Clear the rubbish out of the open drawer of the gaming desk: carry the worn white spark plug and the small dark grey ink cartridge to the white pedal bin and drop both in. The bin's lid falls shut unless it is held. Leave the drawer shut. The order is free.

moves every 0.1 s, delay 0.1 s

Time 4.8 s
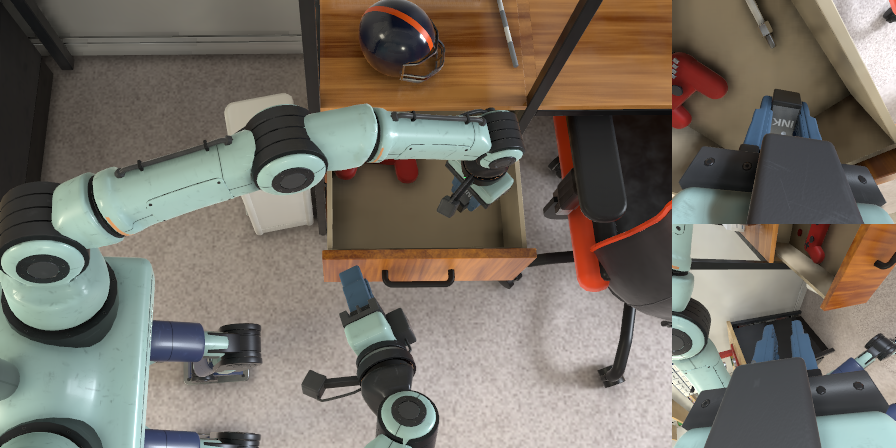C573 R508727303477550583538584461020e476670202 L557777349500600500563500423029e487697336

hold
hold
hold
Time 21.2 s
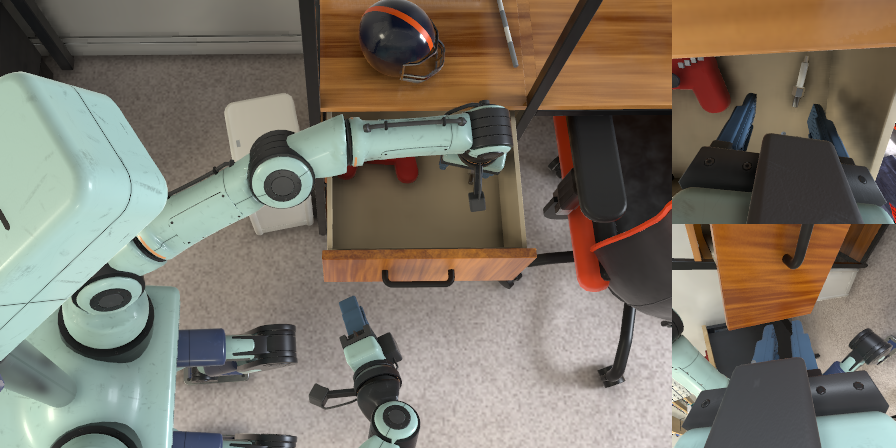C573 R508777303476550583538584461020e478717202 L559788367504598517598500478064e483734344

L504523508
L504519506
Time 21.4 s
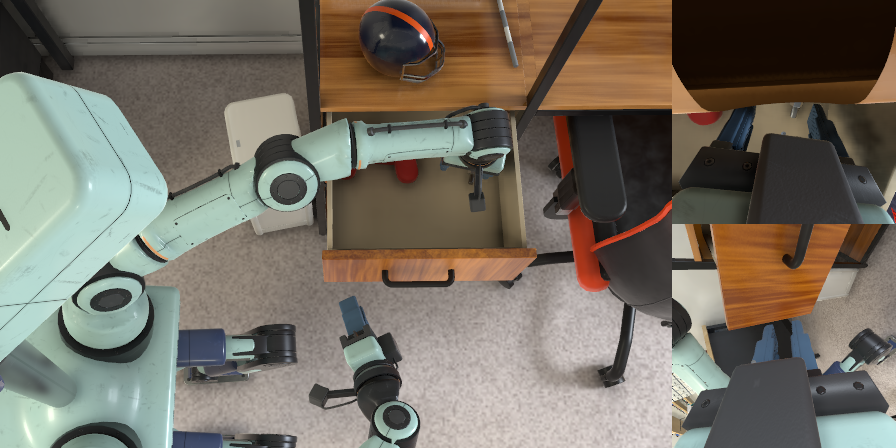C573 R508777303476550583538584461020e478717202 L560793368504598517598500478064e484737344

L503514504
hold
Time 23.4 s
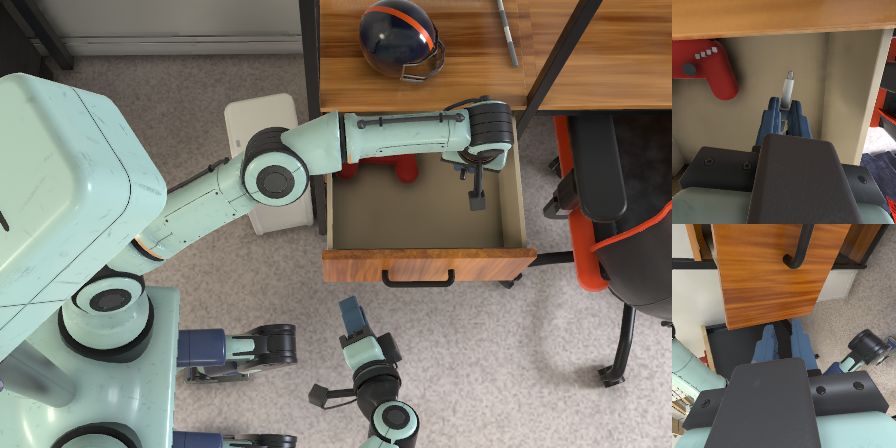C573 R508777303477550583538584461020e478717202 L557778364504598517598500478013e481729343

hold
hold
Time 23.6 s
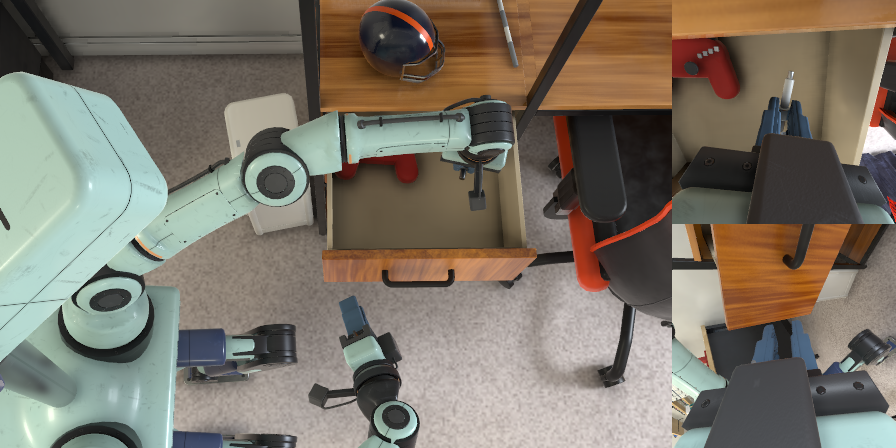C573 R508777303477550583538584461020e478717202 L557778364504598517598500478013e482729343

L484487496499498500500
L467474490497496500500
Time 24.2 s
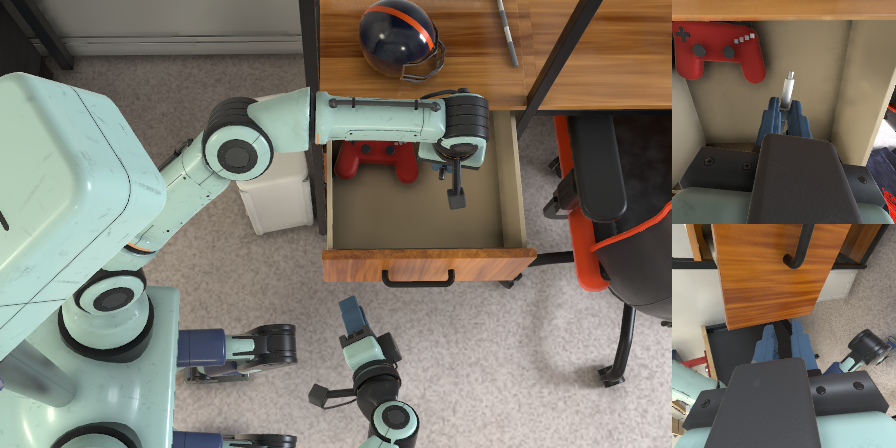C573 R508777303477550583538584461020e478717202 L545768360503599514599499483013e468713348

L435471486494496500500
L434476487494496499500
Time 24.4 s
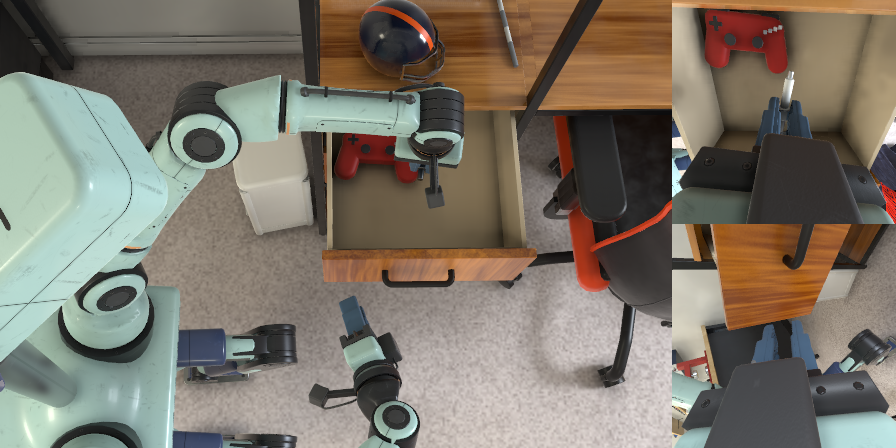C573 R508777303476550583538584461020e478717202 L532762357503599511599499487013e453699347

L432484490494497499500
L431491492494497499500
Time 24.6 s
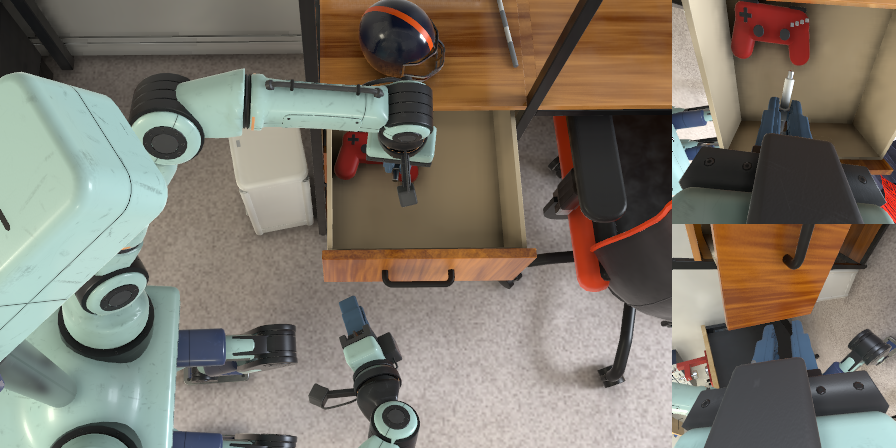C573 R508777303476550583538584461020e478717202 L524759355503600508599498488013e447695345

L431500497493498499500
L431508500493499498500
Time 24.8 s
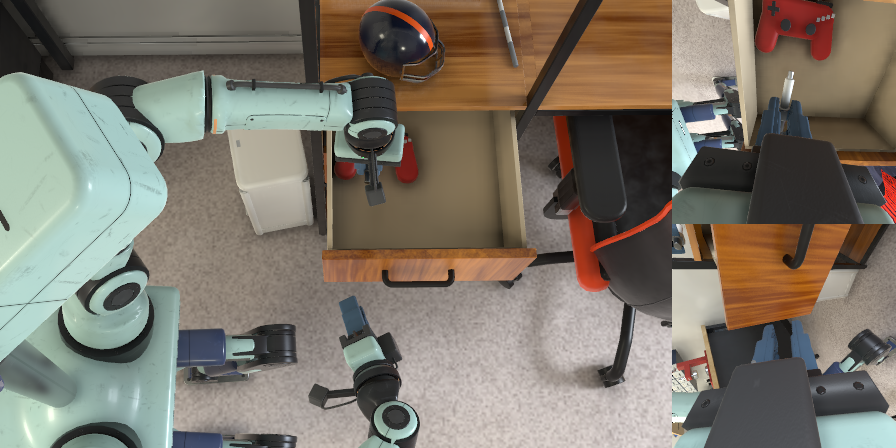C573 R508777303476550583538584461020e478717202 L512757354504600505599497490013e437689340

L434519505492500498500e454484467
L437527509492500498500
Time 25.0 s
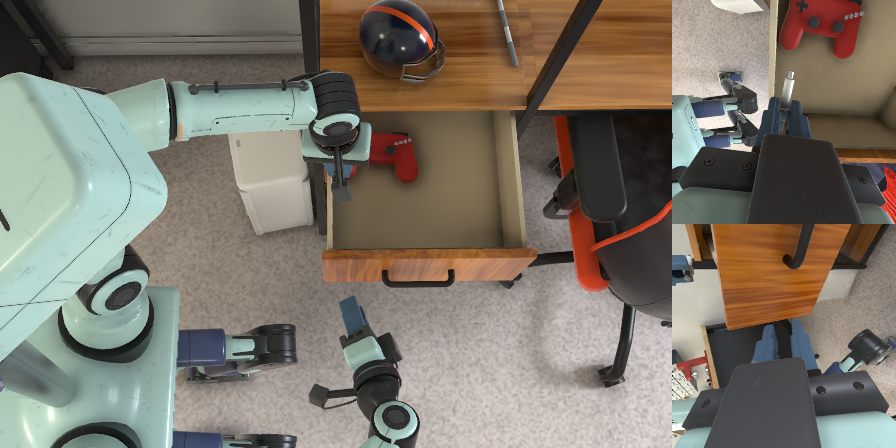C573 R508777303476550583538584461020e478717202 L501757353505600501599495491013e427684333

L443535514492500499500
L447540518492500499500
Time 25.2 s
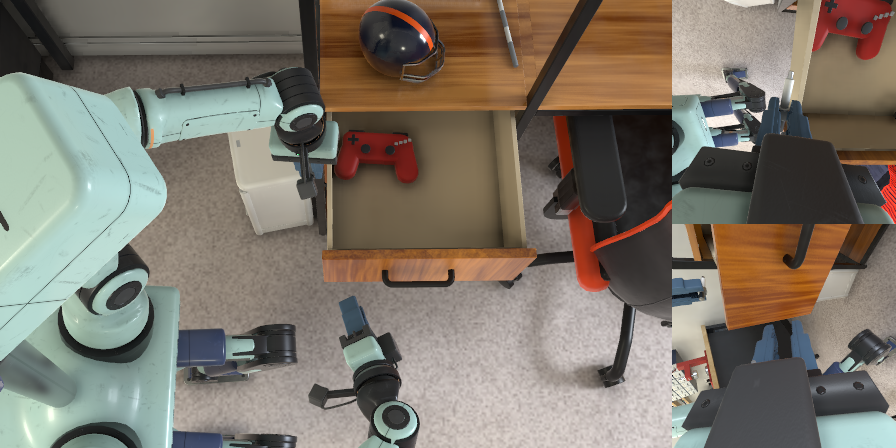C573 R508777303477550583538584461020e478717202 L490761354506600497599493491013e420682328

L452545521492500499500
L457548524492499500500
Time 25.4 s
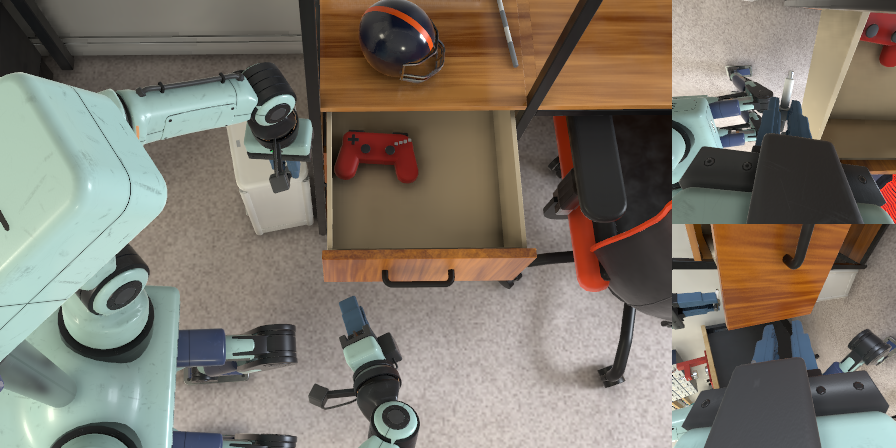C573 R508777303477550583538584461020e478717202 L479770358507599491599492491013e416682327

L461550527492499500500
L464551529492498500500
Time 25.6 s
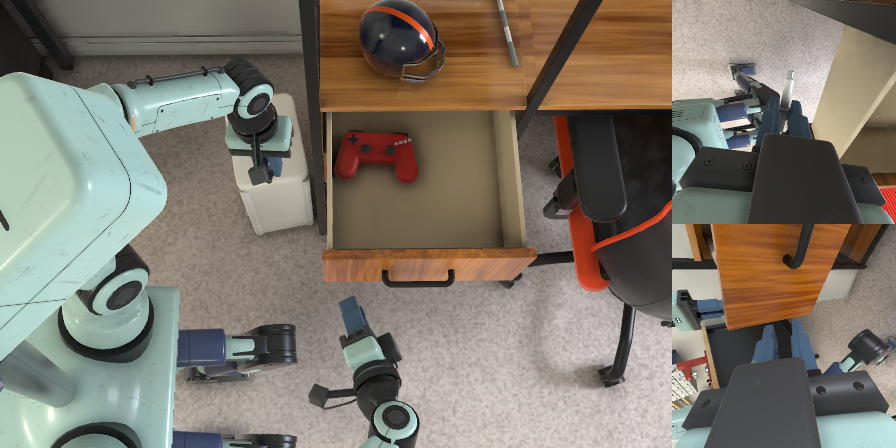C573 R508777303477550583538584461020e478717202 L473776361508599487599491492013e417682328

L466552531492497499500
L468552532493497499500
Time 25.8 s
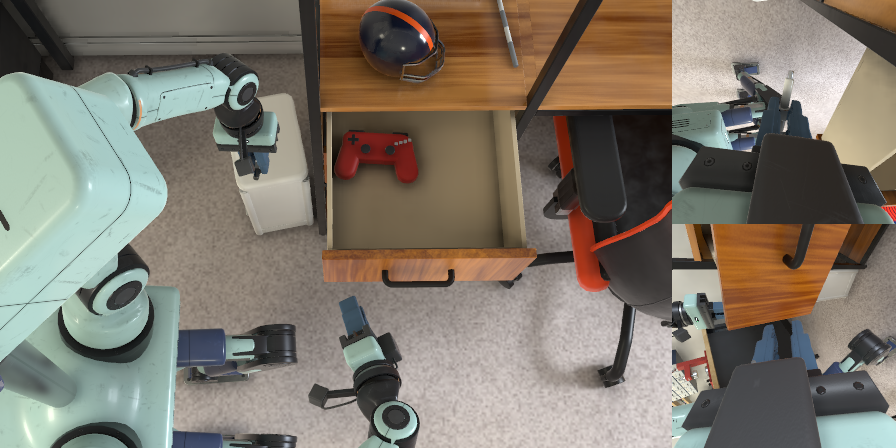C573 R508777303477550583538584461020e478717202 L466786367508598481599490494013e422684335

L470553534493496499500
L471553535493496499500
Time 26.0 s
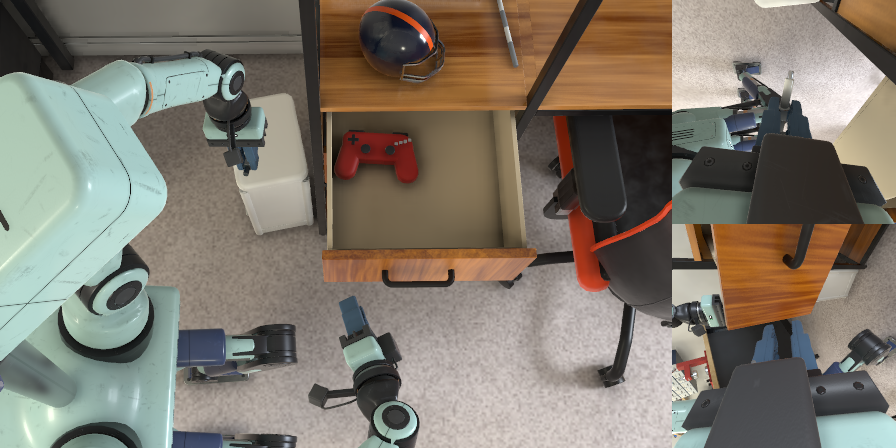C573 R508777303477550583538584461020e477717202 L461795372510597477599489496013e428687342

L472553535493495498500
L473552535493495497500
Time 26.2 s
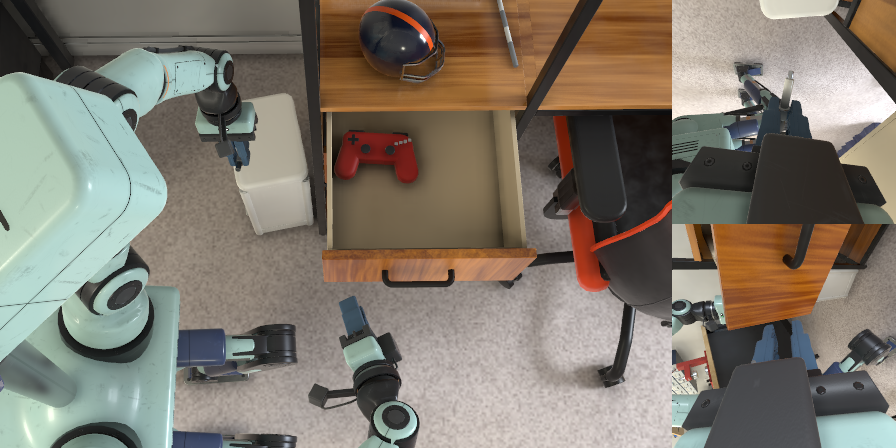C573 R508777303477550583538584461020e477717202 L457802376510596474599489499013e432689346

L473552535493494495500
L473552535493494494500
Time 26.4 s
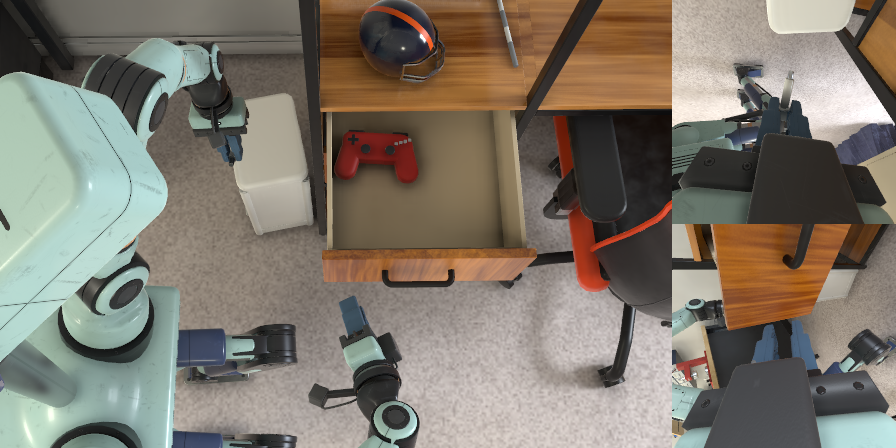C573 R508777303477550583538584461020e477717202 L451813383513594469599487503013e442700358

L472553534493494492500
L472553532494495490500
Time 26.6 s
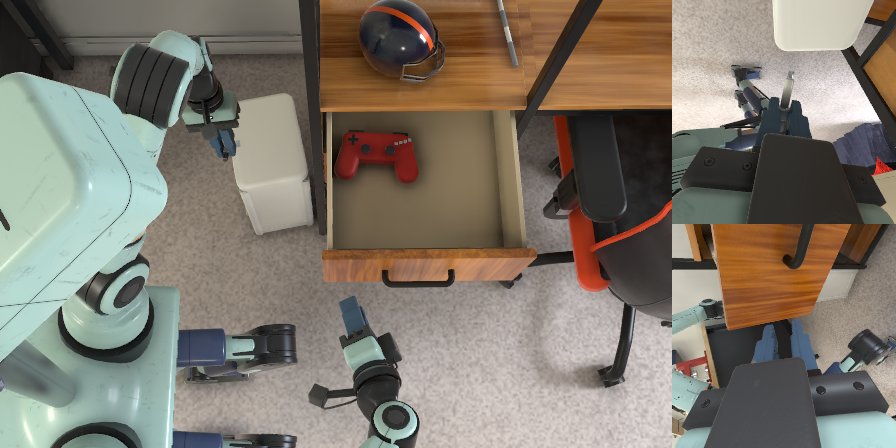C573 R508777303477550583538584461020e477717202 L448819388517593466599485506013e444705363

L471553530495495488500
L470553528496495486500
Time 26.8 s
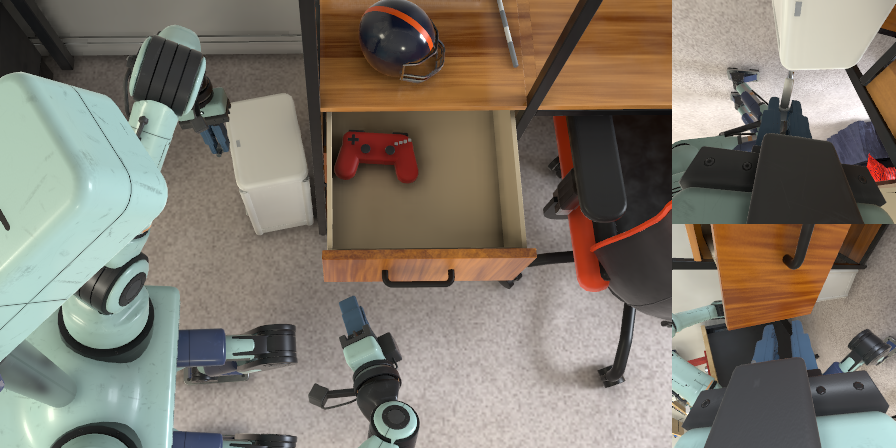C573 R508777303477550583538584461020e477717202 L443828393522590463598480510013e445715372

L469553526496496483500
L469553524497497481500
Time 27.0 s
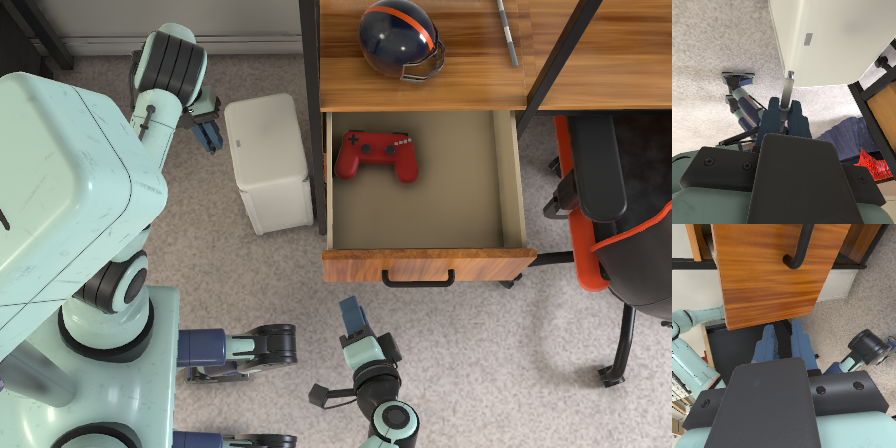C573 R508777303477550583538584461020e477717202 L437839399532586461595471514013e439732384

L471548519498498481500
L475540515499498483500
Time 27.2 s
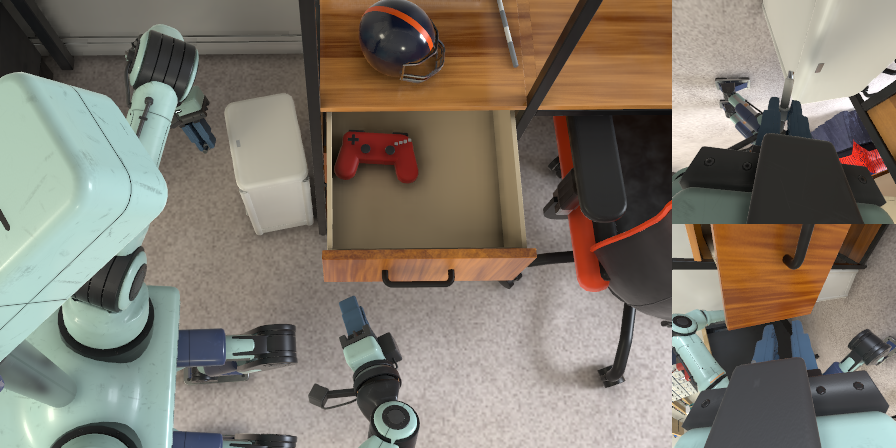C573 R508777303477550583538584461020e477717202 L433846402539583460592464516013e435738388

L483526509500499488500
hold
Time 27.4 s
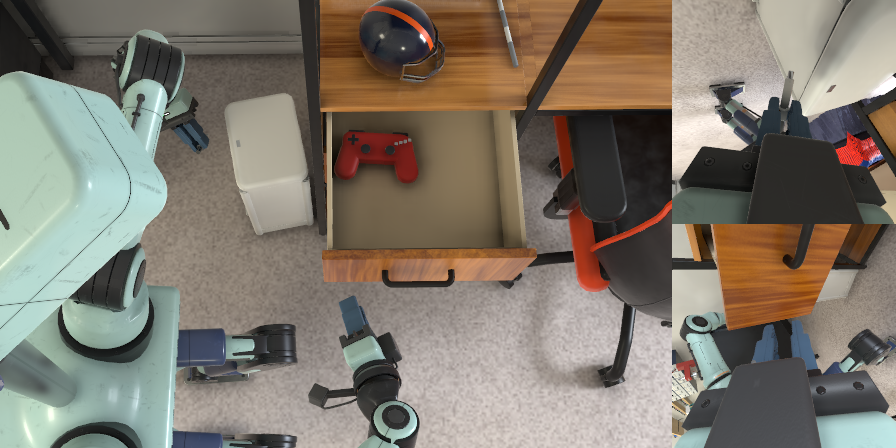C573 R508777303477550583538584461020e477717202 L428853405548578460587454517013e427748392

hold
L500500500
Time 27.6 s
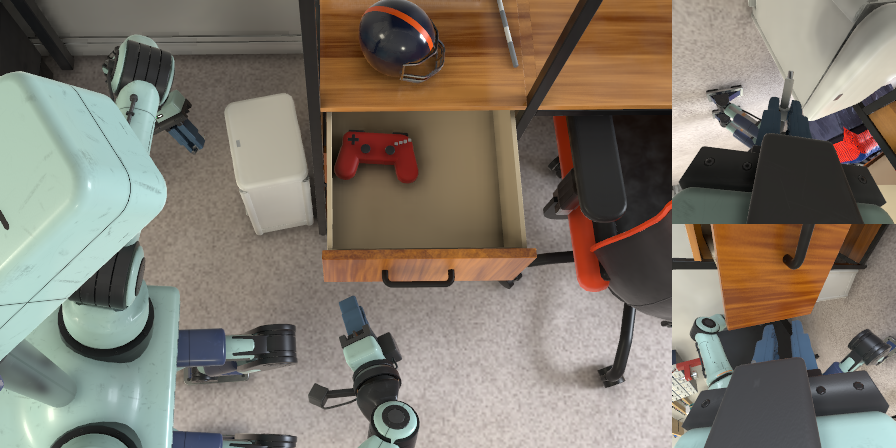C573 R508777303477550583538584461020e478717202 L426857406553575460585449517013e423753393

hold
hold
L510511498499497501500
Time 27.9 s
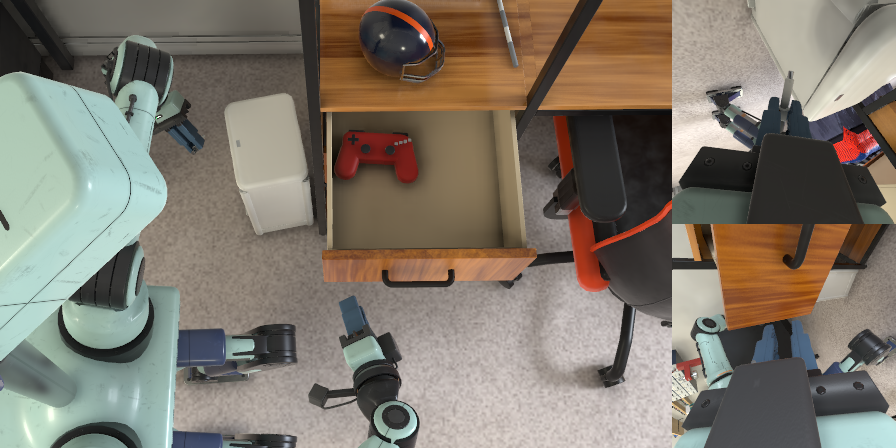C573 R508777303477550583538584461020e478717202 L426857406553575460585450517013e423753393

L519522496499494501500
L528532494499492501500
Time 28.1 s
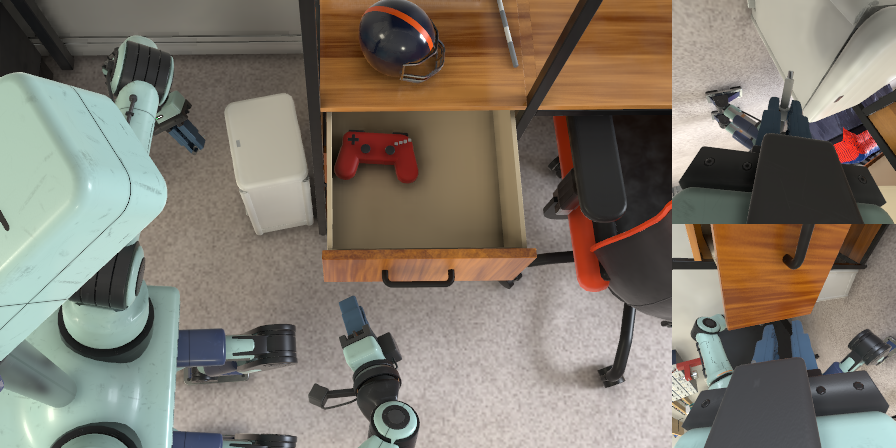C573 R508777303477550583538584461020e478717202 L427858406553575461585450519013e423754393

L529533495500491500500
L527525497500493500500
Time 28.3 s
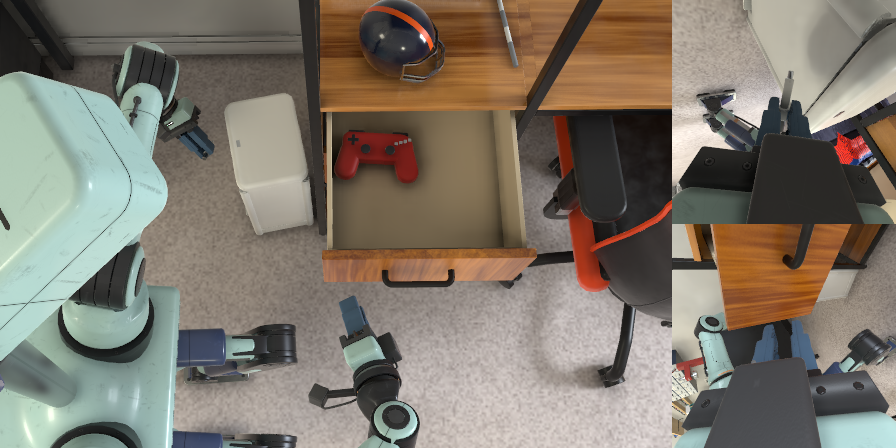C573 R508777303477550583538584461020e478717202 L432864405554575463584451523013e425757393

L523516499500495500500
L519507501
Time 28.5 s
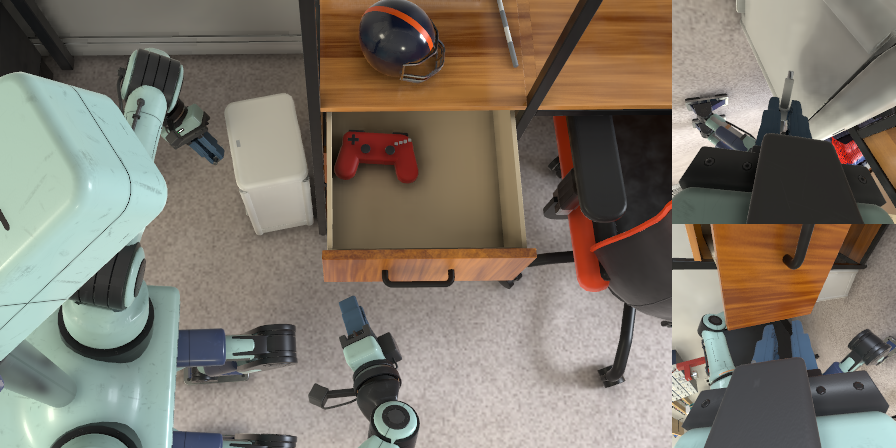C573 R508777303477550583538584461020e478717202 L437868404556575465583450526013e426760393

L517502502
L511496502
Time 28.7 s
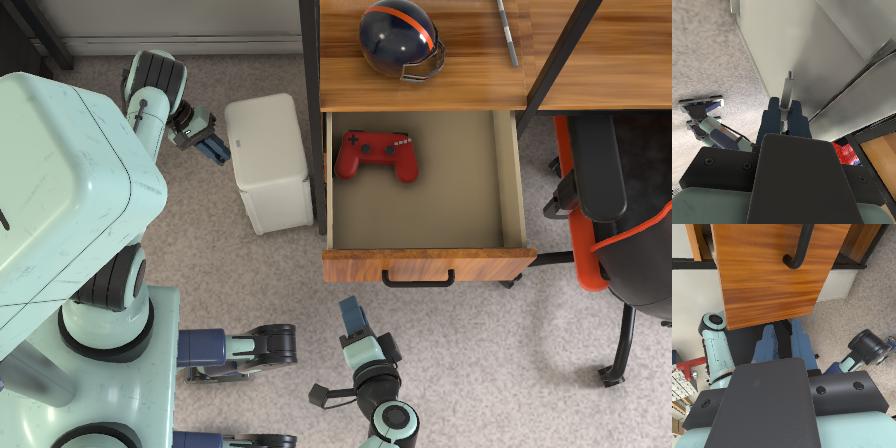C573 R508777303477550583538584461020e478717202 L440869405557575466582451528013e428761393

L505490502
L501482500
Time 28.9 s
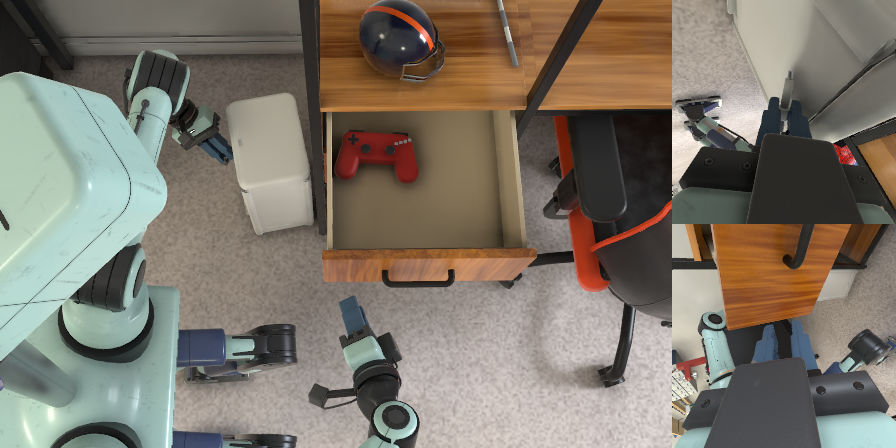C573 R508777303477550583538584461020e478717202 L442868405556575466583451528013e429759393

L499476500
L500469500501501497500
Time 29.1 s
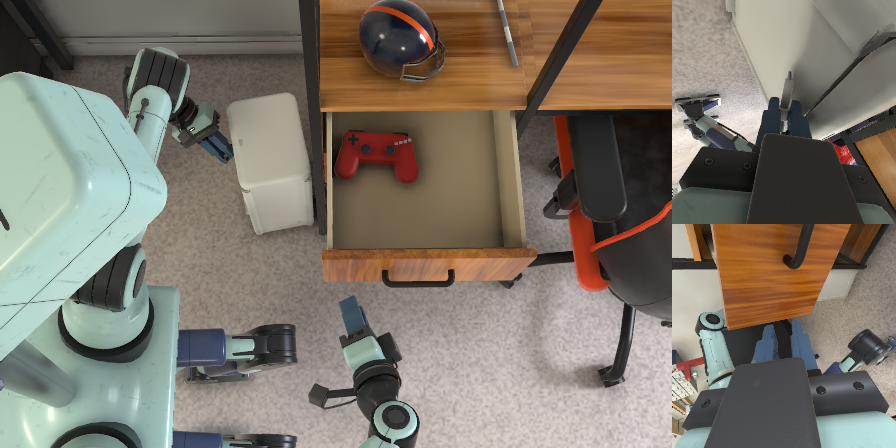C573 R508777303477550583538584461020e478717202 L441866405556575466583451528013e429758393

L503464501502503494500
L506462502503504491500
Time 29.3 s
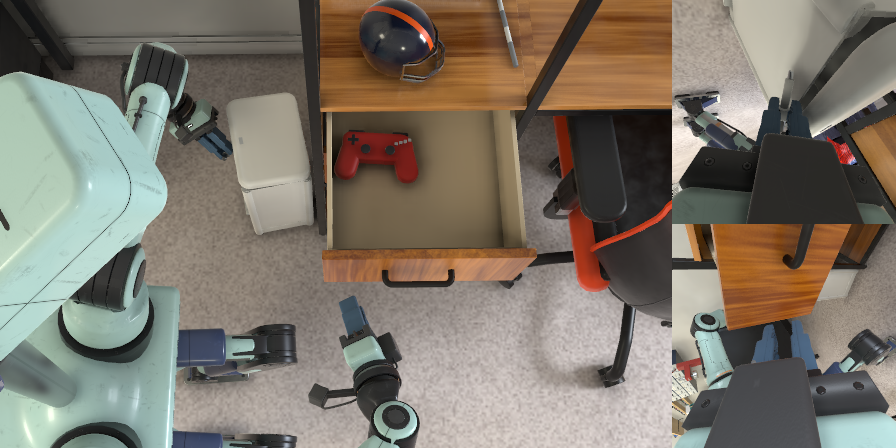C573 R508777303477550583538584461020e478717202 L441861405557575466582450527013e429754392

L510461503503505489500
L514462503503505487500
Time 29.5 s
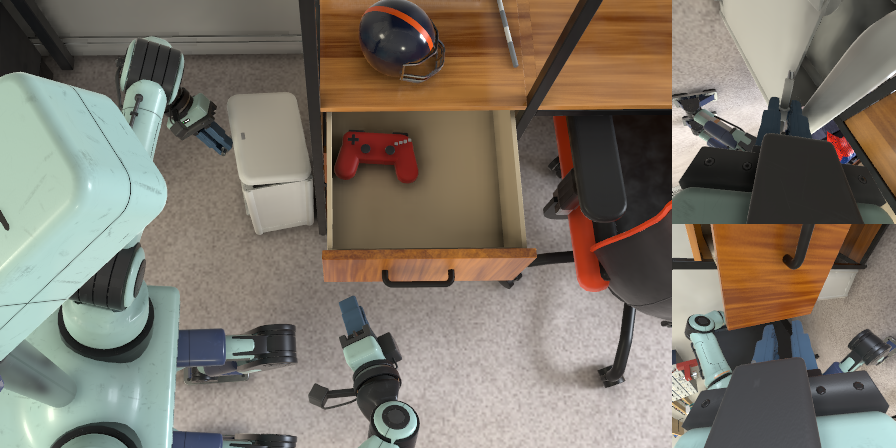C573 R508777303477550583538584461020e478717202 L443853405561572466579444523013e428747392

L517463504503506487500
L521465504503505487500
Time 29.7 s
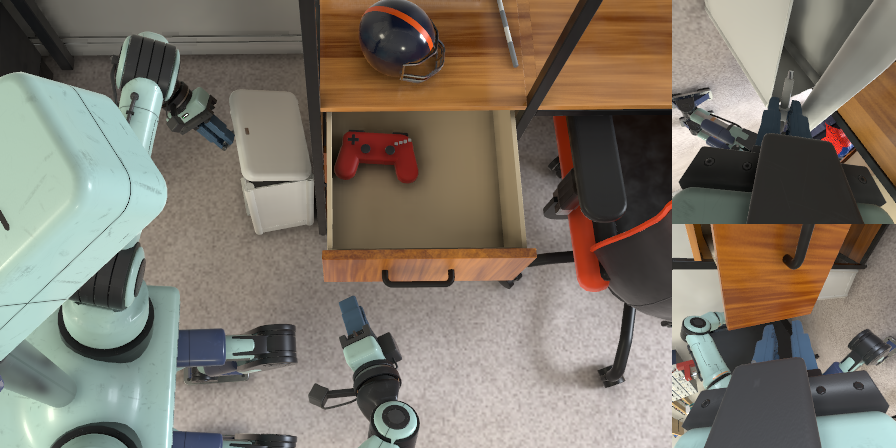C573 R508777303477550583538584461020e478717202 L445848406564569465577439520013e428746391

L523467504502505488500
L526469505502504491500
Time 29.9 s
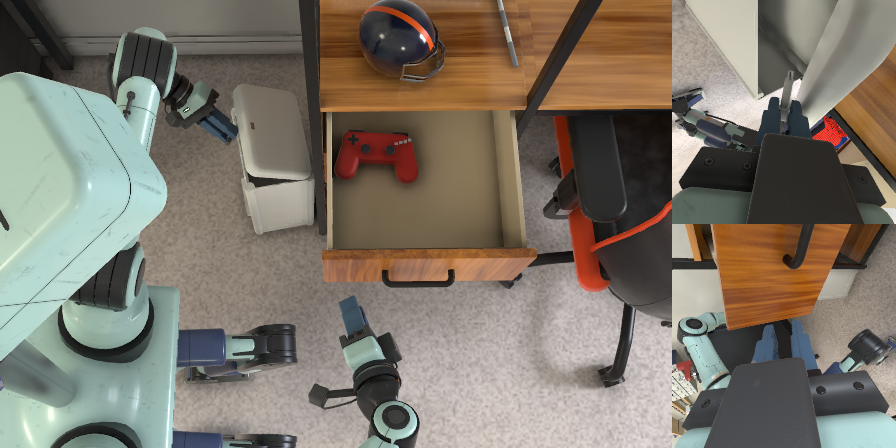C573 R508777303477550583538584461020e478717202 L448842407567565464573433517013e427743391

L525473505
L519481504
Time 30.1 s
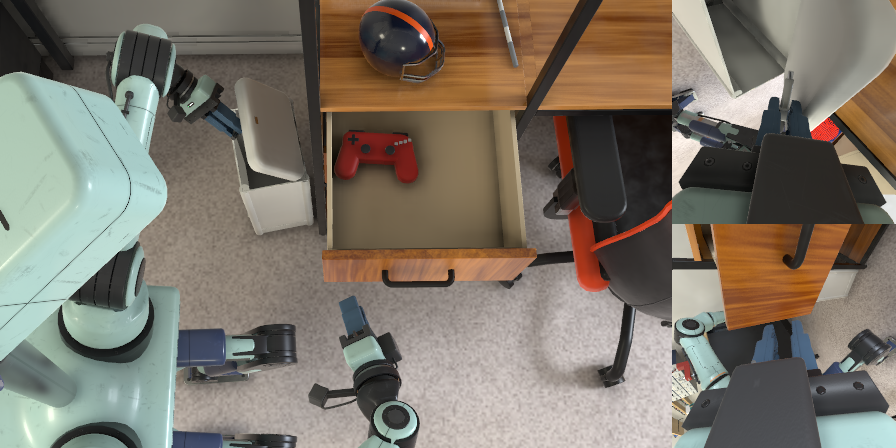C573 R508777303477550583538584461020e478717202 L452837407570561463569429514013e428740390

L511492502500500499500
L507507501
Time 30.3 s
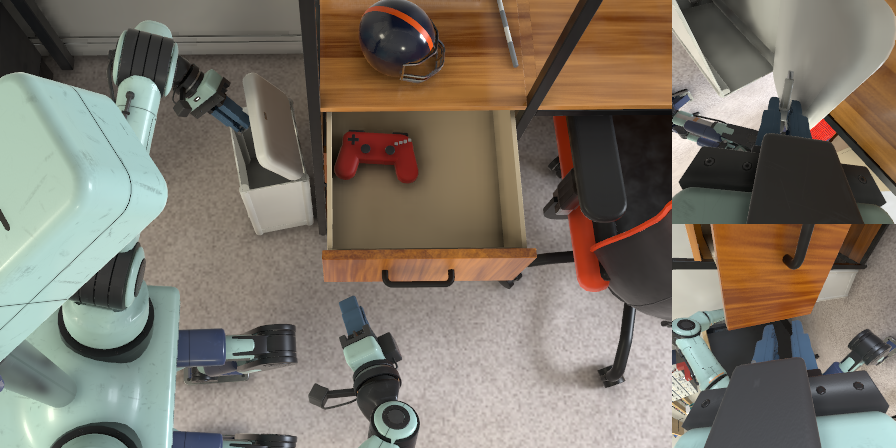C573 R508777303477550583538584461020e478717202 L456834408570561463569429513013e430737389

L508518502
L507518501
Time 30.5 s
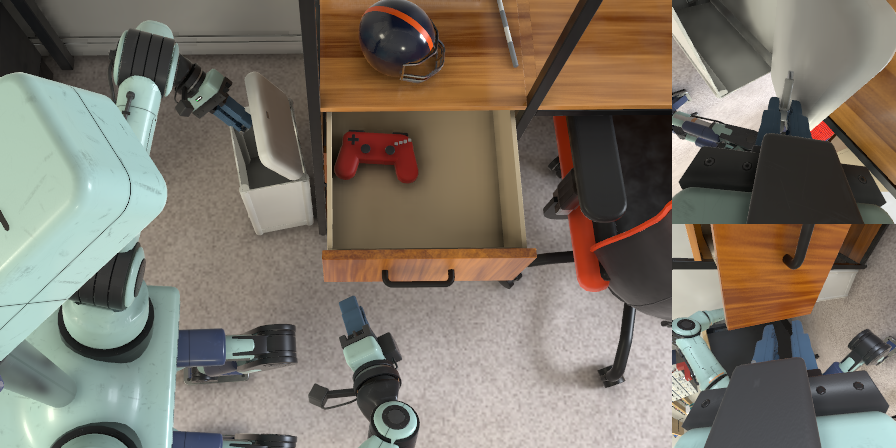C573 R508777303477550583538584461020e478717202 L457836408571560463568428514013e430739389

L505511501
hold
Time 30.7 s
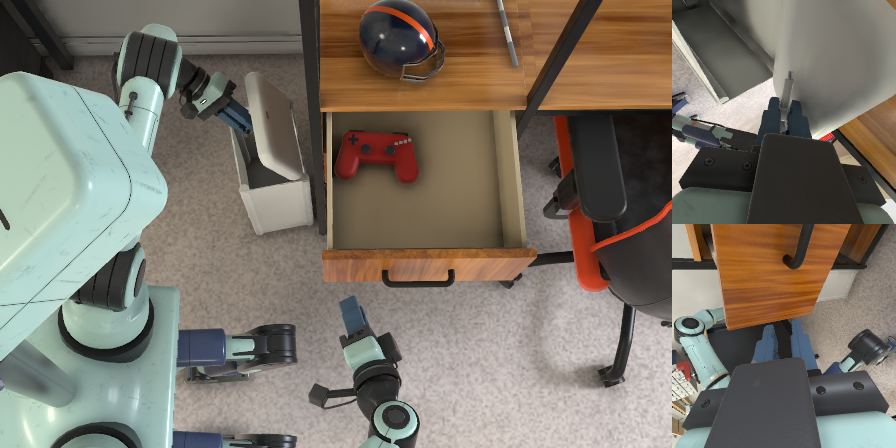C573 R508777303477550583538584461020e478717202 L458838408571560463568428514013e430741390

hold
hold
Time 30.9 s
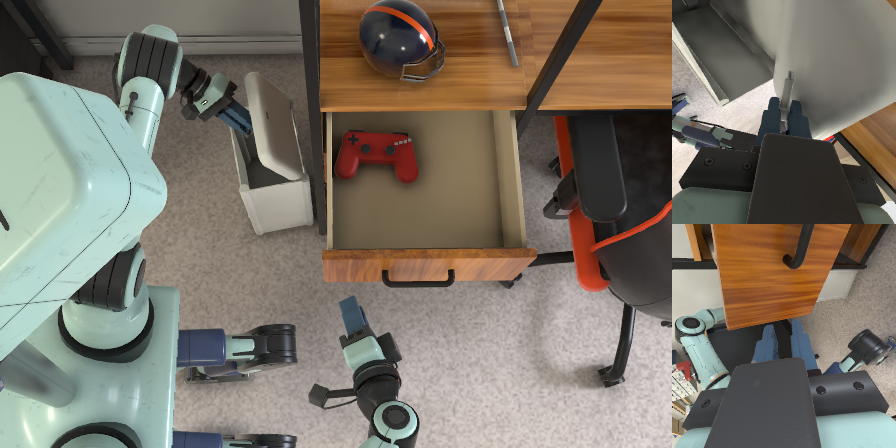C573 R508777303477550583538584461020e478717202 L458839409571560463568428514013e430741390

L500500500500500500511
hold
hold
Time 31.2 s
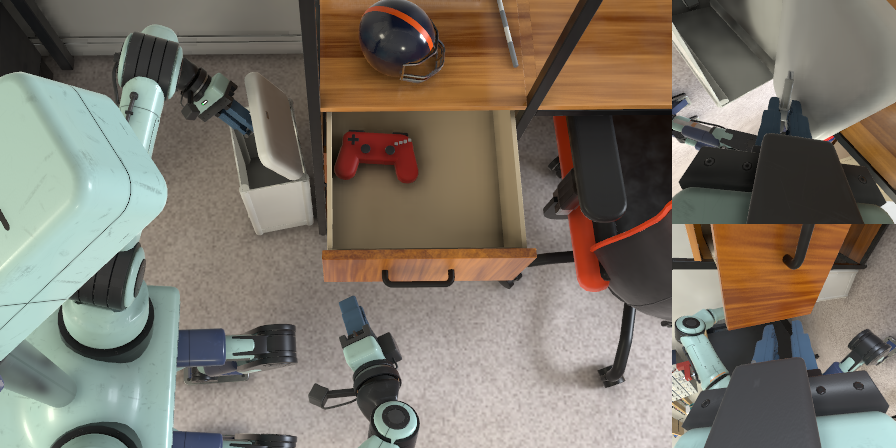C573 R508777303477550583538584461020e478717202 L458839409571560463569428514017e430741390

hold
hold
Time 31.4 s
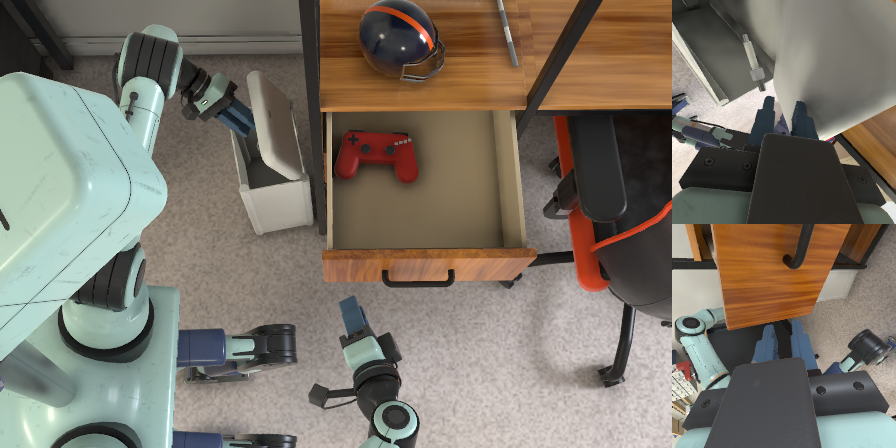C573 R508777303477550583538584461020e478717202 L458839409571560463569428514024e430741390

hold
hold
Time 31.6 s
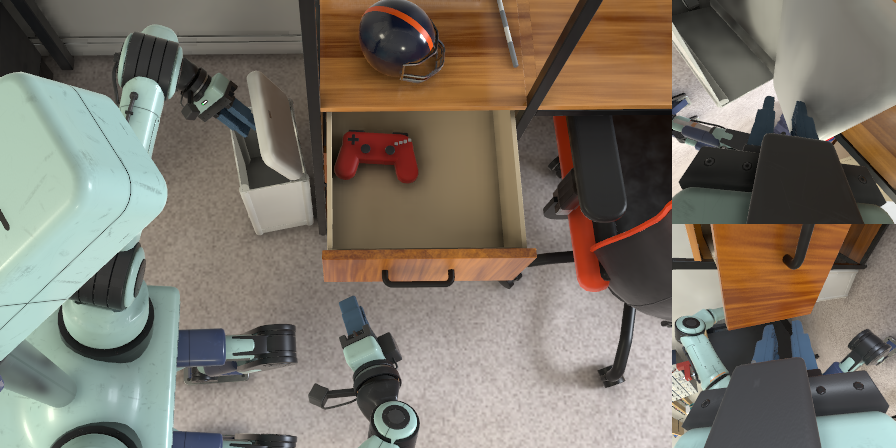C573 R508777303477550583538584461020e478717202 L458839409571560463568428514024e430741390

hold
hold
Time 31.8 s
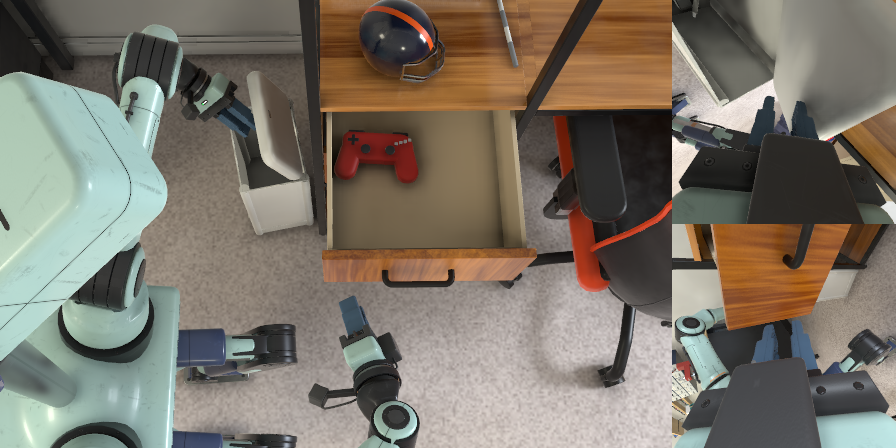C573 R508777303477550583538584461020e478717202 L458839409571560463568428514024e430741390

hold
hold
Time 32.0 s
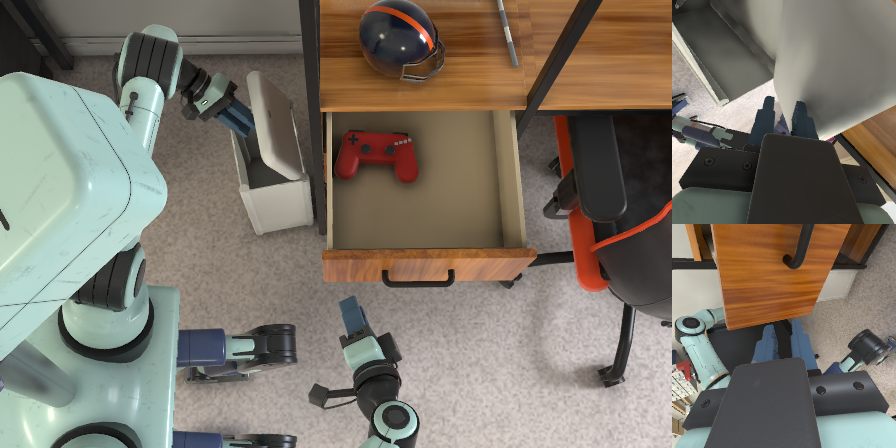C573 R508777303477550583538584461020e478717202 L458839409571560463568428514024e430741390

R501500519 L486486502
R501499536500500501500 L472473504500500500515
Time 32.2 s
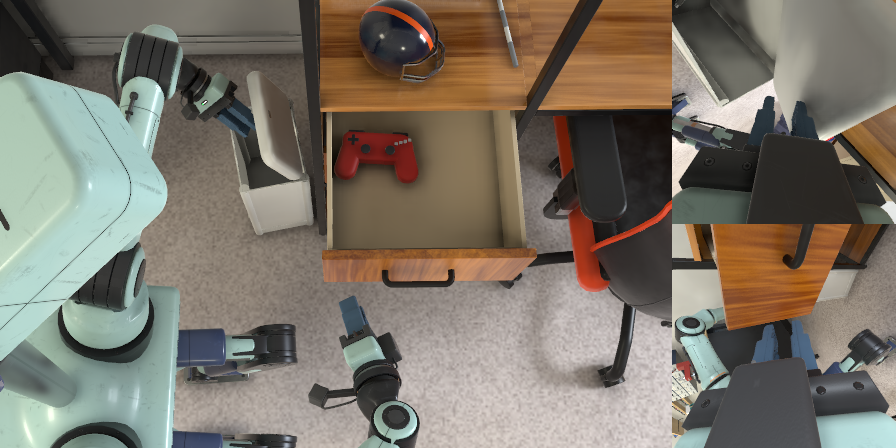C573 R508777303477550583538584461020e478717202 L458839409571560463568428514024e430741390

R500499545 L461463506
R500499541 L460463505500500500529
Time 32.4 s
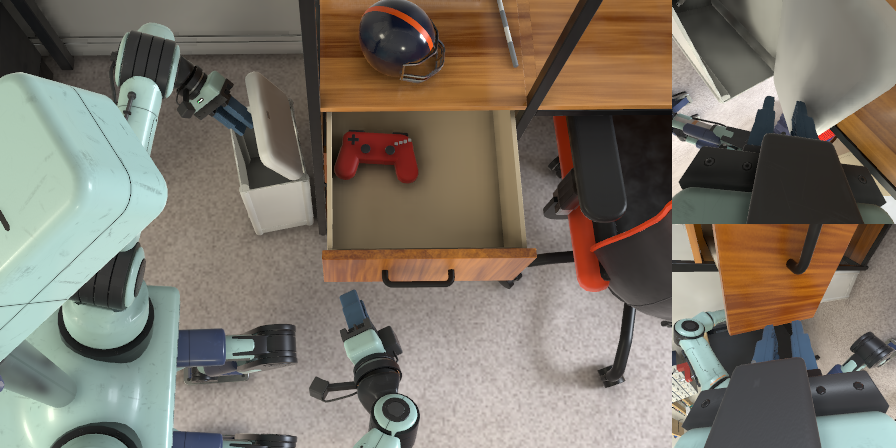C573 R508777307476550583538584461020e479718205 L455835409571561463569428514031e429739390

R501500543 L462464505
R500500552 L465467505
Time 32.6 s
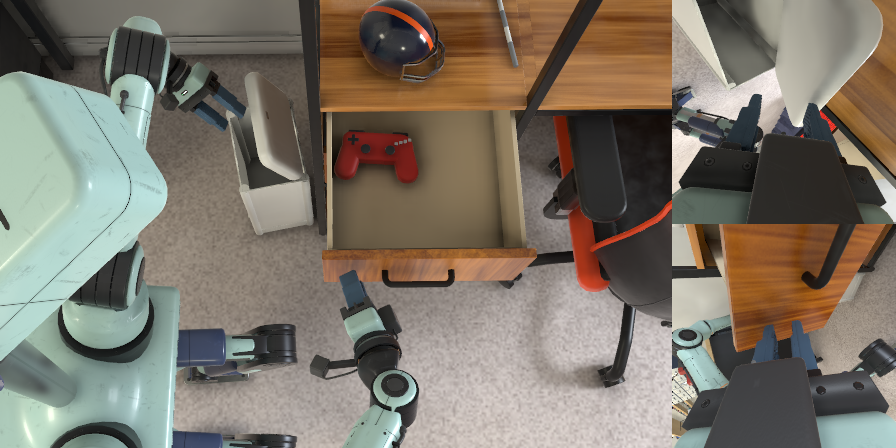C573 R508777316476550583537584461020e482720212 L446827410571561464569429514060e425733388

R500500562 L476477503
R500500566
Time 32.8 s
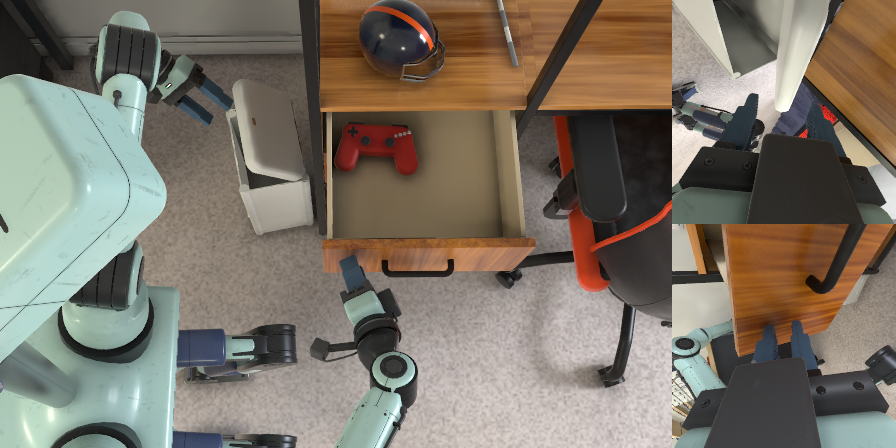C573 R508777322476550583538584461020e484721215 L442823410571561464569428514060e424732388

R500500565 L496497500
R500500565
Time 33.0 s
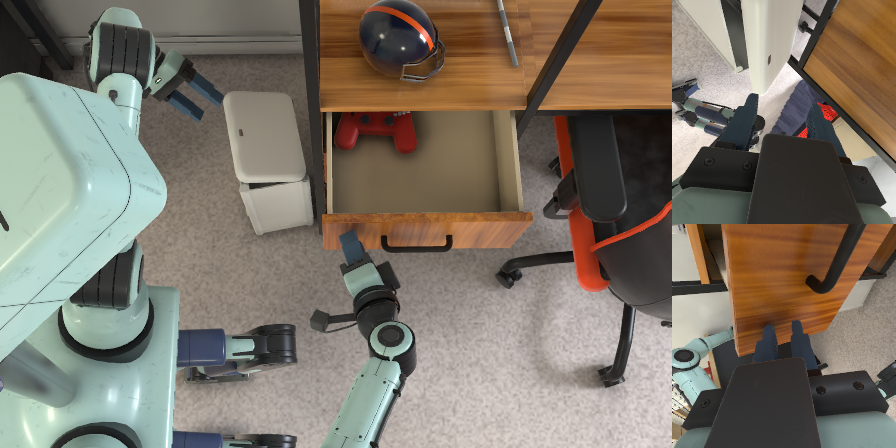C573 R508777333476550583538584461020e486723223 L439820411571561464569428514060e422730387

R500500565
R500500565
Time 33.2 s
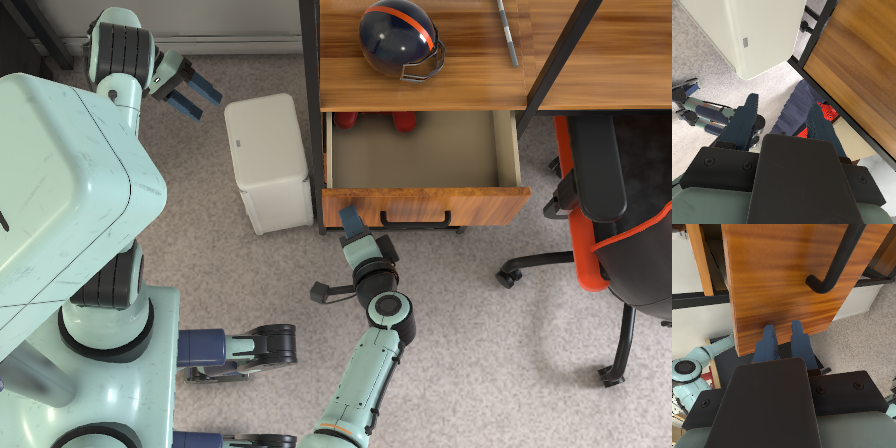C573 R508777346476550583538584461020e487727237 L438820411571561463569429514060e422730387

R500500564
R500500561
